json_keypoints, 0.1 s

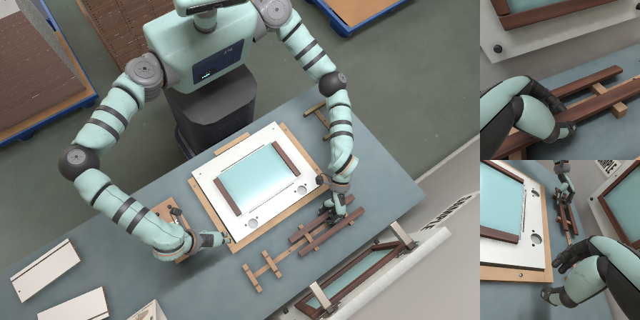R 568 -301 110, -7 5 -100, 58 82 0, 31, tips 13 18 104, 20 61 106, 5 61 105. L 700 36 29, -1 -54 -84, -100 0 0, 7, tips 13 -26 104, 13 -54 105, 5 -37 58. Base. Camera 681 -288 1027, -29 19 -94, 55 83 0
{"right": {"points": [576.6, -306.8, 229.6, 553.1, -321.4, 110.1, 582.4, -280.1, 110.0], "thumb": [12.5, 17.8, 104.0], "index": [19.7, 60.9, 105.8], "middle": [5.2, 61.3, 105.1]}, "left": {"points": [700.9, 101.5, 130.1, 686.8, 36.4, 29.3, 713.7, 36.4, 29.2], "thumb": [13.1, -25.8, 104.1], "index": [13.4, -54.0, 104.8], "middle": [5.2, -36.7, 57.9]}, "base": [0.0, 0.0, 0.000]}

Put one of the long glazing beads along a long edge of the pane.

{"right": {"points": [576.8, -306.9, 229.4, 553.2, -321.5, 109.9, 582.7, -280.1, 109.9], "thumb": [12.3, 17.5, 104.0], "index": [19.6, 60.8, 105.8], "middle": [5.2, 61.2, 104.7]}, "left": {"points": [700.8, 101.7, 132.2, 690.2, 36.7, 31.4, 710.2, 36.6, 31.4], "thumb": [13.9, -38.4, 100.4], "index": [15.0, -42.5, 101.3], "middle": [5.2, -36.6, 56.2]}, "base": [0.2, 0.0, 0.000]}
